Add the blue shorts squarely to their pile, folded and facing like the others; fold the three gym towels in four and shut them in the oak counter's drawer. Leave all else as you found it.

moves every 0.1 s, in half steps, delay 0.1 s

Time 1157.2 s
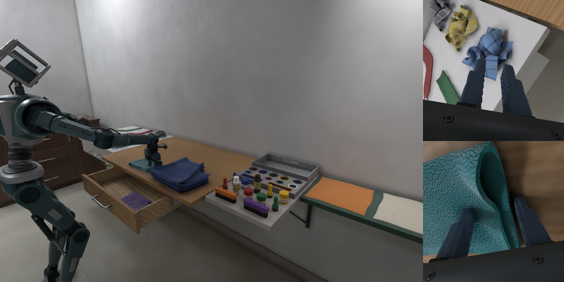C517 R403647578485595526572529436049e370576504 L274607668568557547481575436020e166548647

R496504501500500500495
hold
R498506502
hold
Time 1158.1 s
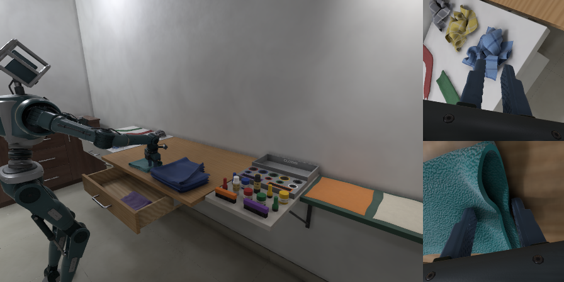C517 R402647578485595526572529436043e370576505 L274607668568557547482575436020e166548647

R498506502
R498506502500500500494
hold
R500506502500500500495
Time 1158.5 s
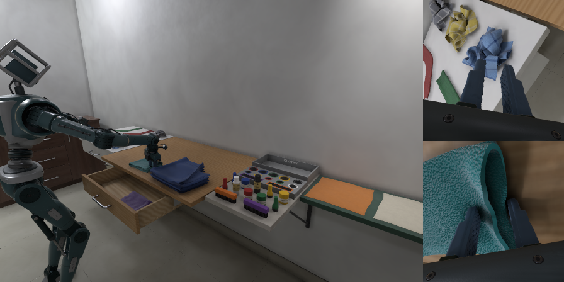C517 R402647578485595526572529436034e370576504 L274607668568557547481575436020e166548647

hold
hold
R500506500
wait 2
R500508500500500500495
hold
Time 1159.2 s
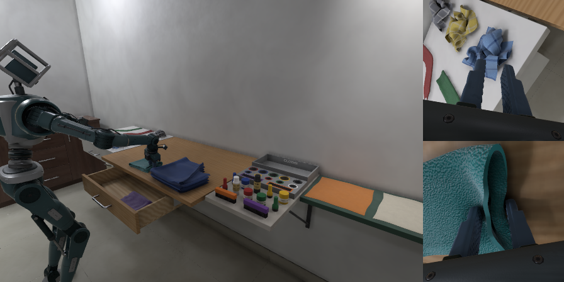C517 R402647579485595526572529436030e370576504 L274607668568557547481575436020e166548647

hold
hold
R502506498498500500494
hold
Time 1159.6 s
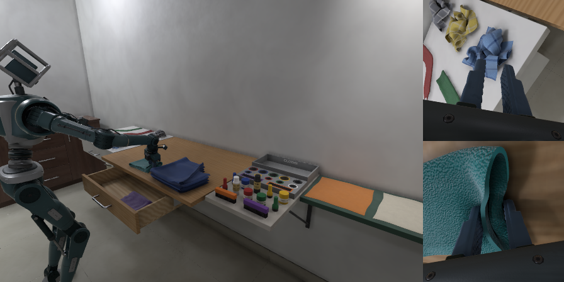C517 R402647579484595527572530437025e370577504 L274607668568557547482575436020e166548647

R502510498498500500494
R502508498
R503508496498500498493
hold
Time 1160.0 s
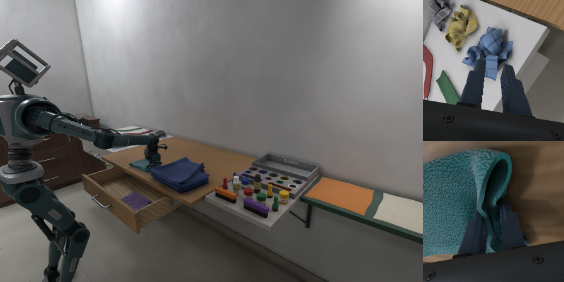C517 R402647579484595526572530437016e370577505 L274607668568557547482575436020e166548647

R503510496498500500493
R503508496
R503510496498500500495
R503508496498500498495
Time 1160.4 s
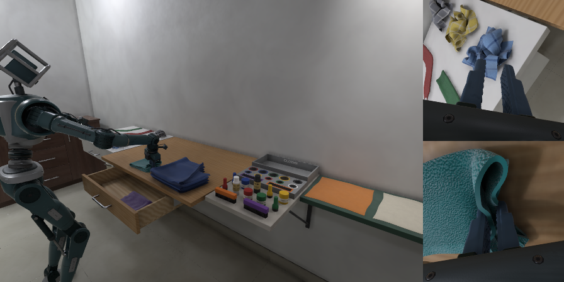C517 R402647579484595527572530437009e370576505 L274607668568557547482575436020e166548647

hold
hold
R498492502498502498500
R493482503497502495500
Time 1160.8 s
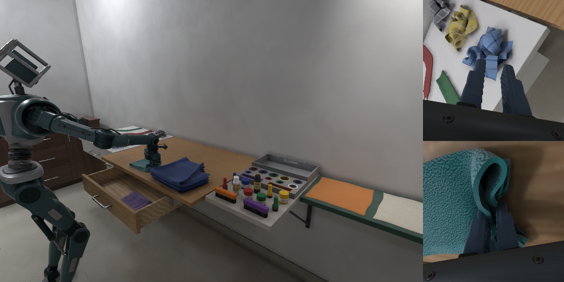C517 R402647579484595527572529437008e370576505 L274607668568557547482575436020e166548647

R491474505497502493500
R491468507499502494500
R491466507499500494500
R491468507499500494500
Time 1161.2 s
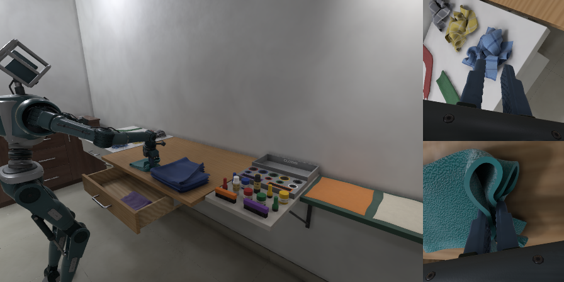C517 R400642580489596525572525436008e371574502 L274607668568557547481575436020e166548647

R491468507499502494500
R491470507499502494500
R495482505499500496500
hold
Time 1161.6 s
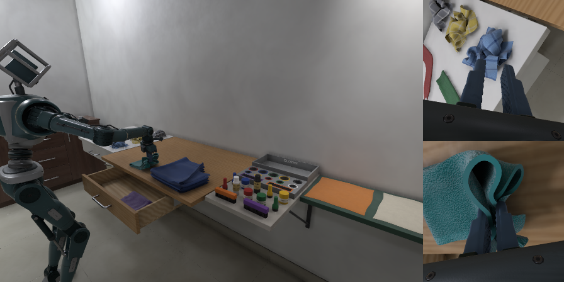C517 R398635582493597524573521435008e371571501 L274607668568557547481575436020e166548647

R500500500
hold
R498496502
R486476512498500498500
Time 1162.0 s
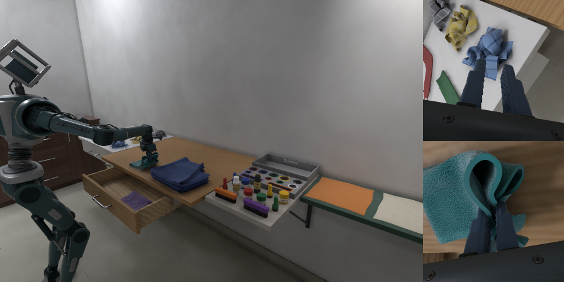C517 R398634582494597524573521435008e371571501 L274607668568557547481575436020e166548647

R475454521497500493500
R468446524495500493500
R468446524495500495500
R470448522495500493500
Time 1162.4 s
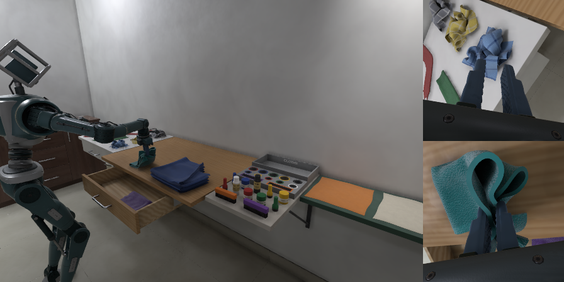C517 R393625586497598522574516434008e372568502 L274607668568557547481575436020e166548647

R473450520497500493500
R475450519497500493500
R475450517497498495500
R474452514495498495500
